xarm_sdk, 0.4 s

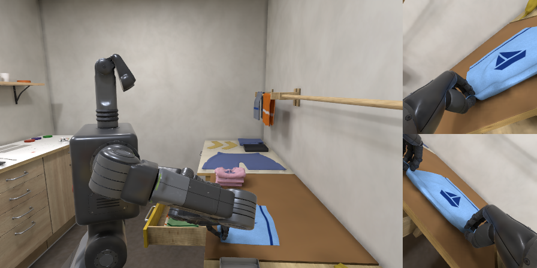R 388 13 823, 37 -2 -93, 93 -5 37, 0, tips 15 40 123, 21 54 125, 4 53 125, -12 47 121, -27 50 110. L 492 262 822, 36 -11 -93, -88 28 -37, 1, tips 16 -40 123, 21 -55 125, 4 -56 125, -13 -53 121, -28 -55 109. Base. Camera 30 -797 1390, 32 93 -18, 94 -33 -1
right.set_servo_cartesian([388.3, 13.4, 822.6, 158.2, -0.1, 87.2])
right.set_gripper_position(0)
right.move_thumb(15.2, 40.4, 122.8)
right.move_index(21.3, 53.7, 125.4)
right.move_middle(4.2, 53.4, 124.5)
right.move_ring(-12.4, 47.0, 121.1)
right.move_little(-27.4, 50.4, 109.6)
left.set_servo_cartesian([491.5, 261.8, 822.3, -158.0, 0.0, -107.6])
left.set_gripper_position(10)
left.move_thumb(15.8, -39.6, 123.3)
left.move_index(20.7, -55.3, 125.0)
left.move_middle(4.3, -56.2, 125.1)
left.move_ring(-12.5, -53.0, 121.3)
left.move_little(-28.0, -55.0, 109.0)
base.move(0.0, 0.0, 0.0)

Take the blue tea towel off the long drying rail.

right.set_servo_cartesian([388.2, 13.4, 822.6, 158.2, -0.1, 87.2])
right.move_thumb(16.6, 51.0, 118.7)
right.move_index(20.4, 45.8, 122.1)
right.move_middle(4.5, 50.7, 123.3)
right.move_ring(-12.4, 47.3, 121.1)
right.move_little(-27.2, 51.3, 109.6)
left.set_servo_cartesian([490.5, 262.6, 823.0, -158.0, 0.0, -107.6])
left.set_gripper_position(124)
left.move_thumb(14.9, -32.6, 124.2)
left.move_index(21.0, -61.7, 125.1)
left.move_middle(4.3, -61.6, 125.0)
left.move_ring(-12.5, -62.2, 121.3)
left.move_little(-27.7, -64.5, 109.0)
base.move(-0.1, 0.0, 0.0)
